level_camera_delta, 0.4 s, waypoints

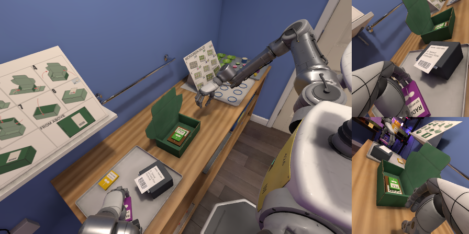R 138 639 764, -19 98 -8, -90 -21 -38, 27, tips 15 29 134, 25 72 136, 7 73 135, -11 72 131. L -228 661 196, -1 100 4, 25 4 -97, 80, tips 10 0 133, 25 -96 135, 7 -97 135, -12 -96 131. Base. Camera 762, -4 69 72, 100 5 0

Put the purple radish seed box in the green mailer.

R500500500500500500499t500500500i501500500m500501500r500500500 L530480550500512500485t500479501i499510500m500506500r500503500 B500500500
